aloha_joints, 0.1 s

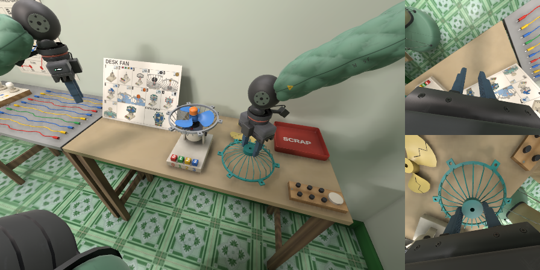R joints 131 17 -130 123 -65 51 124, 576 26 103, 0 0 -100, -65 -76 0, 45. L joints 133 100 -106 125 99 -114 -12, 459 604 246, 0 0 -100, 65 76 0, 28. Torso joints 521. Camera 139 36 509, 71 27 -65, 36 -93 0
[2.313, 1.738, -1.856, 2.180, 1.737, -1.996, -0.213, 0.26, 2.279, 0.293, -2.265, 2.143, -1.129, 0.894, 2.158, 0.41, 0.521]

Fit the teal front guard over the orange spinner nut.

[2.313, 1.738, -1.856, 2.180, 1.736, -1.996, -0.213, 0.26, 2.335, 0.335, -2.201, 2.128, -1.038, 0.986, 2.103, 0.32, 0.521]
